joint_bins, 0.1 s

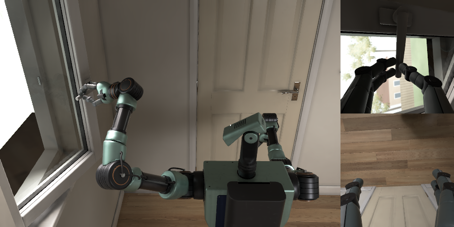R joints 57 0 58 0 -115 -90, 656 -238 887, 0 0 -100, 0 100 0, 126, tips 0 -75 146, 12 74 147, -12 74 147. L joints 48 134 106 -109 92 -127, 253 636 1477, 37 89 -27, -11 -25 -96, 4, tips 0 11 146, 12 -9 147, -12 -9 147. Torso joints 615. Camera -890 226 2039, 87 5 -49, 4 -100 -3

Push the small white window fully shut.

128 128 128 128 128 128 255 128 128 128 128 128 128 128 128 128 118 128 119 124 127 132 6 128 128 128 128 128 128 128 128 128 128
